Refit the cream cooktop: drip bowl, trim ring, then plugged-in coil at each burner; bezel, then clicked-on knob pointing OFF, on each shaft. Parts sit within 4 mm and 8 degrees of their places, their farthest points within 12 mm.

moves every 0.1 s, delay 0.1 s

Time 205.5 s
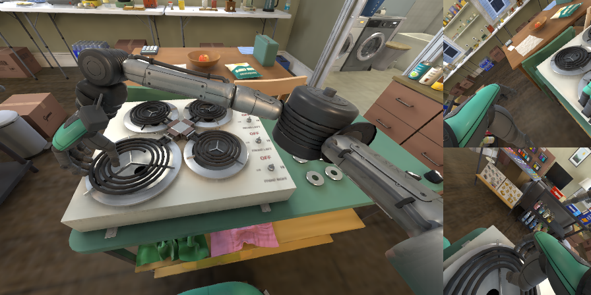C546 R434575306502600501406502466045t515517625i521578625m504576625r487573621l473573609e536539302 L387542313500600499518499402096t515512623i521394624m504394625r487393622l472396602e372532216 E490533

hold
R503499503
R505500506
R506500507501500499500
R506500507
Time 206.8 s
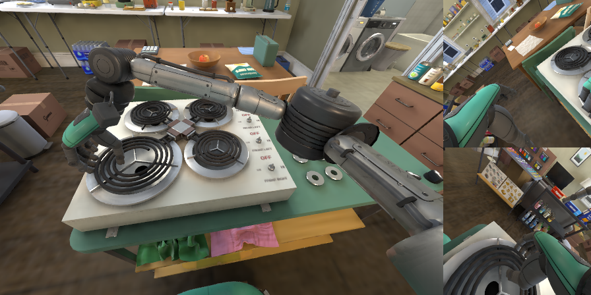C546 R436576308503600502406503466045t517521624i521581625m504579626r487576622l473573609e537539303 L387542313500600500518500402096t515512623i521394624m504394625r487393622l472396602e372532216 E490533

Re498499499
hold
R499499497t504540485i499476496m501487497
hold
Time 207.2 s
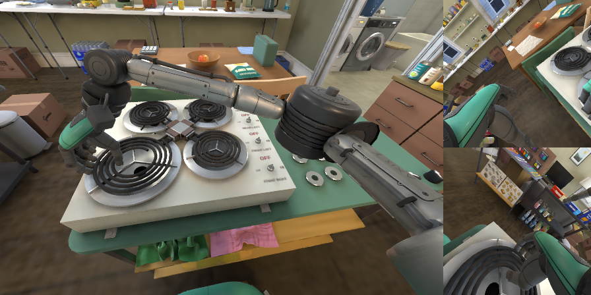C546 R435576307503600502406504466045t516519624i521580625m504577625r487575621l473573609e537538303 L387542313500600499518499402096t515512623i521394624m504394625r487393622l472396602e372532216 E490533

R499500497500500500500t503531491i500482497m501490498r501497500
Rt501511498i500494499m500497499r500499500
Rt500499500i500501500m500501500r500501500l500501500
Ri500502500m500502500r500502500l500502500
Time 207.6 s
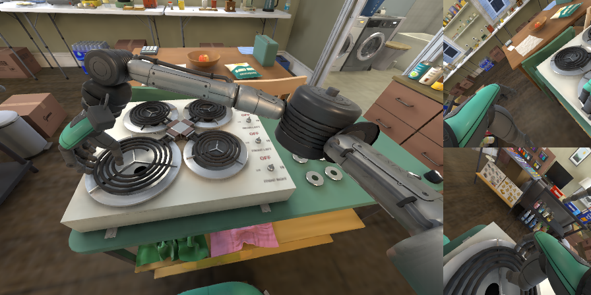C546 R435576307503600502406503467046t516518625i521579625m504577625r487575622l473573609e537539303 L387542313500600499518499402096t515512623i521394624m504394625r487393622l472396602e372532216 E490533

Rt501500500i500503500m500503500r500503500l500503500
Rt501500500i500503500m500503500r500503500l500503500
Rt501496499i500506500m500505500r500506500l500507500
Rt500494499i500504500l500507500
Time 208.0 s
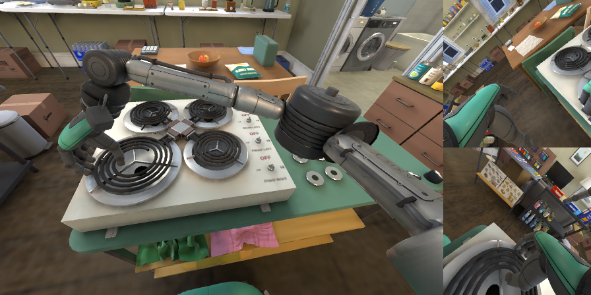C546 R435576307503600502406504467052t516514625i521582625m504580625r487577622l473575610e537538303 L387542313500600499518500402096t515512623i521394624m504394625r487393622l472396602e372532216 E490533

Ri500501500m500501500l500507500
Rt499499500i500498500
R501499500i500497500
R501493500t499502501i500497500l500501500
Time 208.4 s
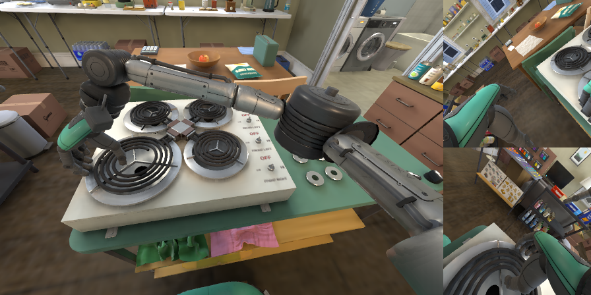C546 R435576307503600502406504467060t516509624i521585625m504583625r487582622l472584610e536538303 L387542313500600499518500402096t515512623i521394624m504394625r487393622l472396602e372532216 E490533

R500484500
R500476500t500501500
R500471500
R500473500e497484500
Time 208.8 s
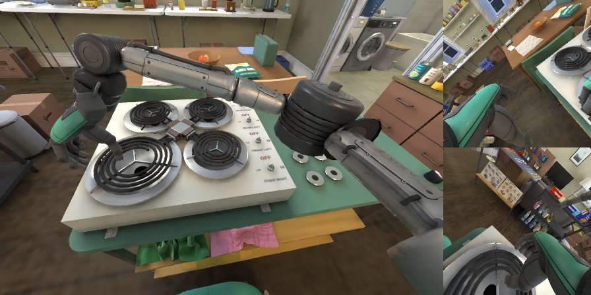C546 R435570307503600502406504466056t515511625i521582625m504582625r487582622l472585610e536536303 L387542313500600499518499402096t515512623i521394624m504394625r487393622l472396602e372532216 E490533

R500480499
R501489499
hold
hold
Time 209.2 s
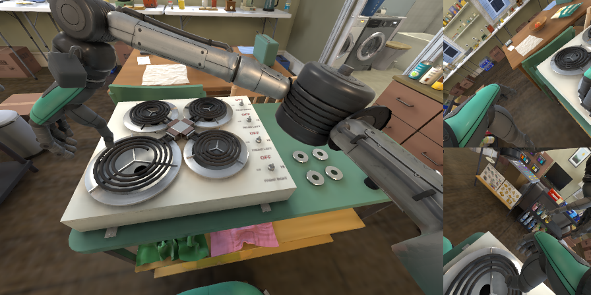C546 R435561306503600502406504467056t515511624i521582625m504582625r487582622l472585610e535530303 L387542313500600499518499402096t515512623i521394624m504394625r487393622l472396602e372532216 E490533

R500500500
hold
Rt500498501i500503501m500501500r500499500
R500500500t500491501i501511501m501507501r500485495l500496500
Rt500483500i502519500m502516501r501465478l504472493
Rt500480498i503518498m502521500r502462458l507457474
Rt500485498m502517499r503475451l506462454
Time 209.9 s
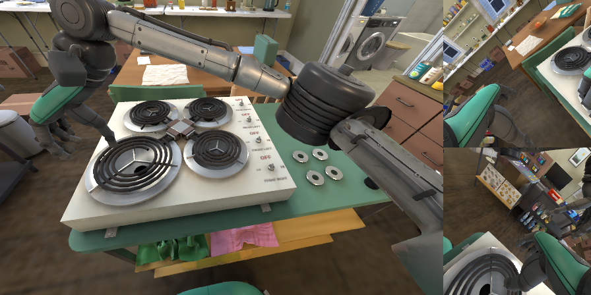C546 R435561307503600502406504467073t515503625i522594627m505589626r487565615l473576609e535531303 L387542313500600499518500402096t515512623i521394624m504394625r487393622l472396602e372532216 E490533

Ri501505499r502492467l504482461
Rl501498476
Rl500501492
Rr500500499
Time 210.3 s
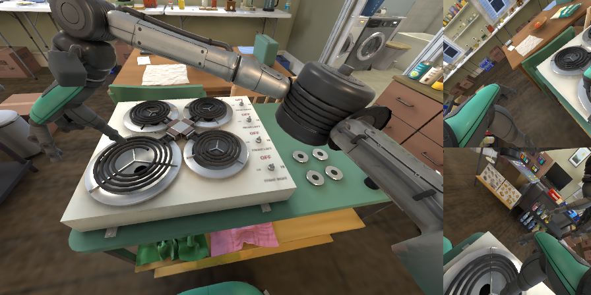C546 R435561307503600502406504467096t515488623i524604625m507606626r490540568l479538564e535531303 L387542313500600499518500402096t515512623i521394624m504394625r487393622l472396602e372532216 E490533

R502500500t500502501i500494501m500498500r500500499l500500498
R509500500500499500500t500508501i500488501m500492500
R518501501500497500500t500512501i500485501m500489500
R529502501500496500500t500513501i500487500m500489500
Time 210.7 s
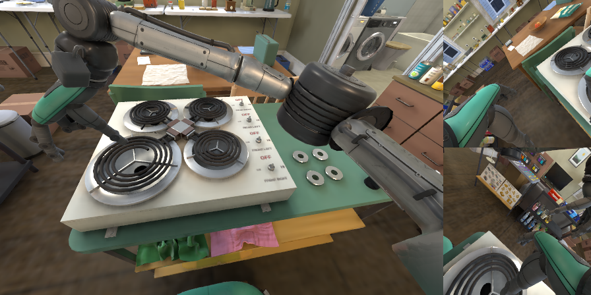C546 R437561307503600502406504466096t515490624i524599625m507603625r490540566l479539560e537531303 L387542313500600499518500402096t515512623i521394624m504394625r487393622l472396602e372532216 E490533

R539503501500495500500i500495500m500488500
R547504502500494500500i500495500m500488500e542508503
R551504502500494500500t500503498i500496500m500495500e546507501
R553504502499493500500t500503499i500499500e546509498
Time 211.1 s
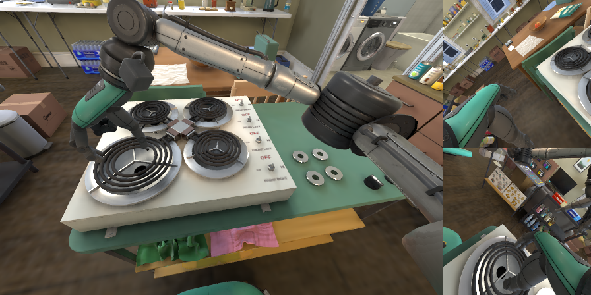C546 R452563307503600503409503459069t515504625i524588625m507588626r490540566l479539560e551535305 L387542313500600499518499402096t515512623i521394624m504394625r487393622l472396602e372532216 E490533

R553505502499493500500t500509500i500494500m500495499r500500499l500500499e545510495
R552504503499493500500t500501500i500499500m500497500r499500500l501500500e544508491
R553504502500493500500t500504500i500498500m500498500r499500500l501500500
R553504502500493500500t500500499i500501500r500500501
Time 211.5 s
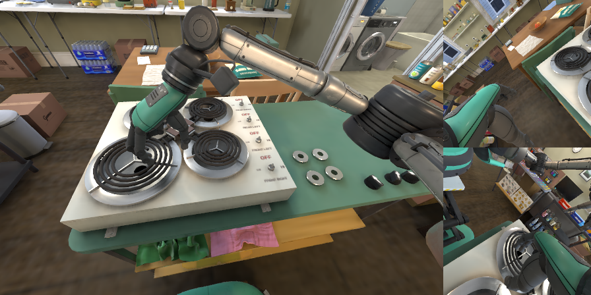C546 R475564308501600502413502450058t515509625i524582625m506583625r490540566l479539559e571538303 L387542313500600499518499402096t515512623i521394624m504394625r487393622l472396602e372532216 E490533

R553505502499493500500t500501500i500501500
R552505502499493499500e538503482
R552505502499493499500e536500480
R553504503500493500500e535500477
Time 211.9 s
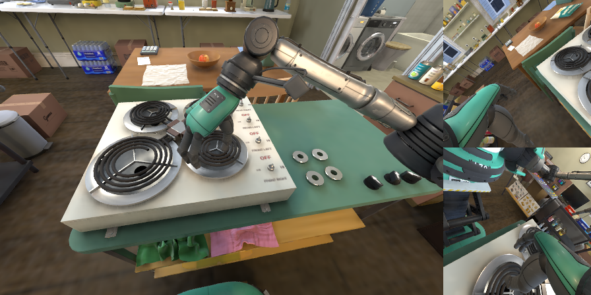C546 R498567309500600503419502442059t515510624i524584625m506584625r490540566l479539560e589541296 L387542313500600499518499402096t515512623i521394624m504394625r487393622l472396602e372532216 E490533

R553504503500493500500e533500475
R553505502499494500500e530499475
R551504502499494500500e527497475
R546504502499494499500
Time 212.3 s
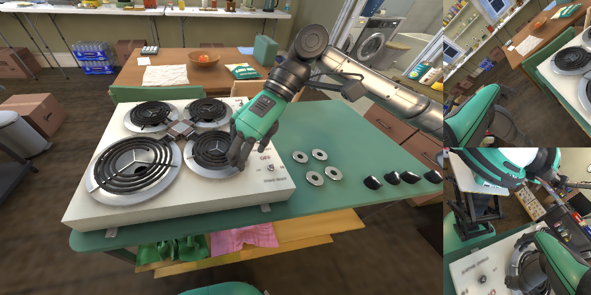C546 R521569310500600503425501434059t515510624i524584625m506584625r490540566l479539560e604541285 L387542313500600500518500402096t515512623i521394624m504394625r487393622l472396602e372532216 E490533

R540503502500494499500
R530503502500496500500
R520502501499497500500
R510500501
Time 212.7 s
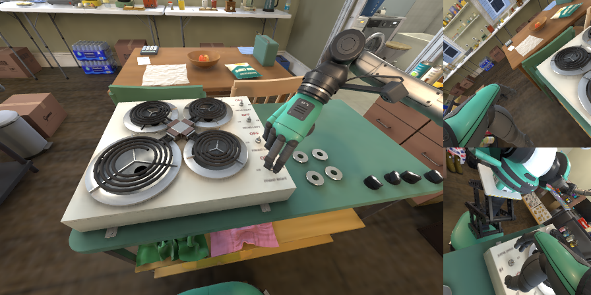C546 R538571311499600502430501429059t515510624i524584625m506584625r490540566l479539560e612540276 L387542313500600500518500402096t515512623i521394624m504394625r487393622l472396602e372532216 E490533

hold
hold
R500500500
hold
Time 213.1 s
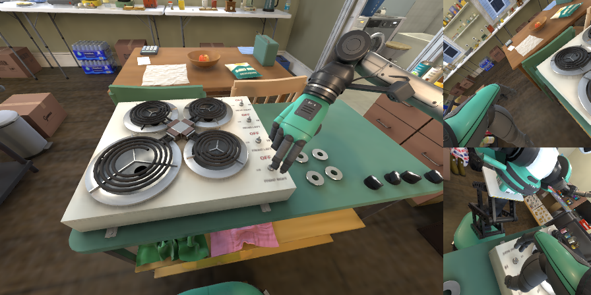C546 R541571311500600501431501428059t515510624i524584625m506584625r490540566l479539560e613540275 L387542313500600499518499402096t515512623i521394624m504394625r487393622l472396602e372532216 E490533

hold
B500496500
B500485500
B500470500
B500458500
